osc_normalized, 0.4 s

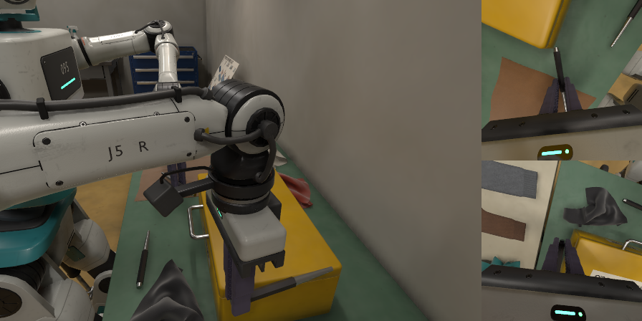R 436 -457 168, 0 0 -100, -14 99 0, 15. L 368 17 72, 2 0 -100, -85 -53 -2, 15. Base. Camera 373 -701 511, 22 86 -46, 97 -23 3

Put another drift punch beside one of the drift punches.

[-0.152, 0.195, 0.018, 0.008, 0.002, 0.290, 1.00, -0.019, 0.164, 0.015, -0.010, 0.020, 0.403, 1.00, 0.000, 0.000, 0.000]
